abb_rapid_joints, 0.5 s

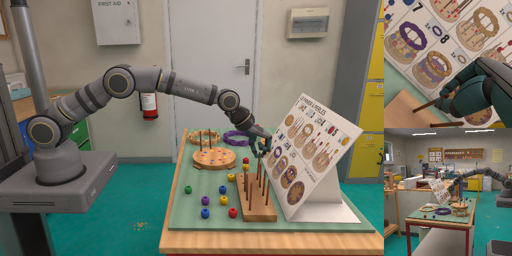R joints -5 53 0 56 -6 34 9, 697 67 126, 1 0 -100, 100 1 1, 0, tips 13 30 104, 14 47 105, 6 37 58. Torso joints 531. Base. Camera 539 -707 495, -7 94 -33, 100 6 -3
MoveAbsJ [-5.4,52.8,0.3,56.3,-5.6,33.9,8.7], vmax, fine, tool0;
g_MoveTo 0.0;
Set_thumb [12.9,30.4,103.9];
Set_index [13.6,46.5,104.6];
Set_middle [5.7,36.9,57.7];
Set_torso [530.6];
Set_base [0.0,0.0,0.0];

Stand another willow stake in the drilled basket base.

MoveAbsJ [-15.7,43.8,-2.1,64.3,-8.5,34.9,16.6], vmax, fine, tool0;
Set_thumb [13.0,31.9,103.4];
Set_index [13.4,45.0,104.1];
Set_middle [5.6,36.8,57.9];
Set_base [0.0,-0.1,0.0];
